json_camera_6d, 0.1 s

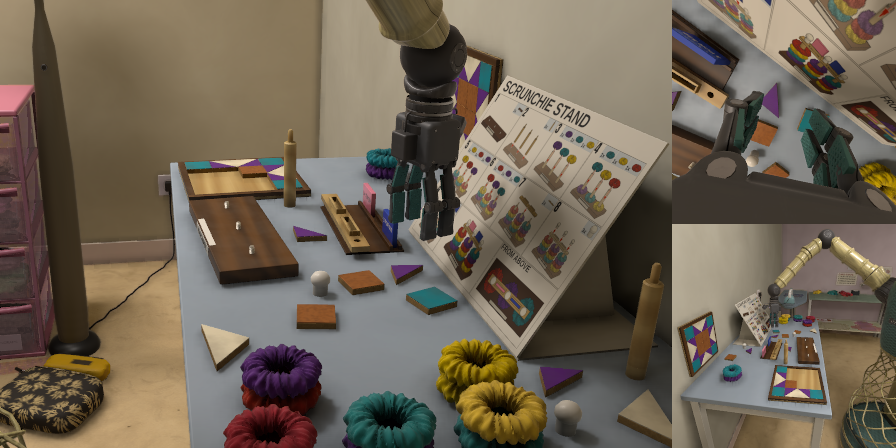R 120 -8 1081, -3 93 36, 52 33 -79, 62. Base. Camera 474, 3 -93 -36
{"arm": {"position": [0.120, -0.008, 1.081], "rotation": [0.851, -0.167, 0.499, 0.525, 0.326, -0.786], "gripper": 0.062}, "base": [0.000, 0.000, 0.000]}

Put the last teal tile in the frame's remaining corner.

{"arm": {"position": [0.131, 0.019, 1.036], "rotation": [0.850, -0.165, 0.500, 0.525, 0.320, -0.788], "gripper": 0.062}, "base": [0.000, 0.000, 0.000]}
